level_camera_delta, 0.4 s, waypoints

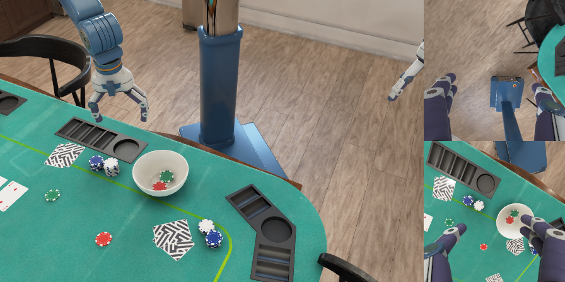R -221 649 756, 3 100 6, 100 -3 9, 94, tips 0 -58 146, 12 53 147, -12 53 147. L 498 568 761, 0 100 0, -94 0 -33, 126, tips 0 75 145, 12 -74 147, -12 -74 147. Camera 867, 0 70 72, 100 -1 0

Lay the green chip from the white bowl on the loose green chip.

R536482480506534499473t500511500i500481500m500481500 L501501500500500500500
